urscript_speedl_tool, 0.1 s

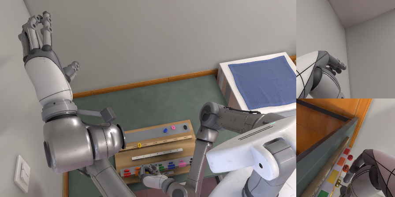R -87 1180 614, -15 29 94, -99 2 -16, 0, tips 18 39 123, 19 64 124, 7 47 77, -11 44 71. L -214 383 493, -4 17 99, 37 92 -14, 104, tips 9 10 133, 25 -112 135, 6 -113 135, -11 -113 131. Base. Camera 1235, -6 76 65, 100 8 0

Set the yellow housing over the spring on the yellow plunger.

speedl(in_tool([-0.038, 0.000, -0.017, 0.04, 0.05, 0.00]), a=5) # right
rq_move(236) # right
set_thumb([-0.005, -0.032, 0.004]) # right
set_index([-0.005, 0.036, 0.000]) # right
set_middle([0.000, 0.000, 0.000]) # right
set_ring([0.000, 0.000, 0.000]) # right
speedl(in_tool([0.000, 0.000, 0.000, 0.00, 0.00, 0.00]), a=5) # left
rq_move(0) # left
set_thumb([0.000, 0.000, 0.000]) # left
set_index([0.000, 0.000, 0.000]) # left
set_middle([0.000, 0.000, 0.000]) # left
set_ring([0.000, 0.000, 0.000]) # left
set_base([0.000, 0.000, 0.00])
